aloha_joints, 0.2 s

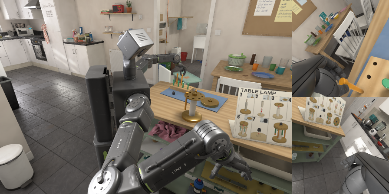R joints -64 61 92 126 90 -81 7, 314 -473 1024, 0 0 -100, 100 0 0, 81, tips 13 -10 103, 18 89 104, 3 90 105, -11 90 102, -24 88 86. L joints 107 66 -115 50 101 -51 0, 581 616 965, -1 0 -100, -95 -31 0, 11, tips 13 -27 104, 20 -51 105, 5 -51 106, -8 -34 53, -18 -33 48. Torso joints 658. Base. Camera 10 -772 1476, 14 88 -45, 99 -16 -1
[1.868, 1.152, -2.002, 0.868, 1.757, -0.885, 0.006, 0.14, 0.013, -0.027, 0.104, 0.020, -0.051, 0.105, 0.005, -0.051, 0.106, -0.008, -0.034, 0.053, -0.018, -0.033, 0.048, -1.111, 1.057, 1.607, 2.203, 1.571, -1.416, 0.121, 1.00, 0.013, -0.010, 0.103, 0.018, 0.089, 0.104, 0.003, 0.090, 0.105, -0.011, 0.090, 0.102, -0.024, 0.088, 0.086, 0.658, 0.000, 0.000, 0.000]

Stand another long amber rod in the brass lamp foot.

[1.890, 1.149, -1.996, 0.863, 1.748, -0.912, 0.005, 0.00, 0.013, -0.037, 0.101, 0.019, -0.046, 0.104, 0.005, -0.046, 0.104, -0.008, -0.034, 0.051, -0.017, -0.033, 0.046, -1.111, 1.057, 1.607, 2.203, 1.571, -1.416, 0.121, 1.00, 0.013, -0.010, 0.103, 0.018, 0.089, 0.104, 0.003, 0.090, 0.105, -0.011, 0.090, 0.102, -0.024, 0.088, 0.086, 0.658, 0.000, 0.000, 0.000]
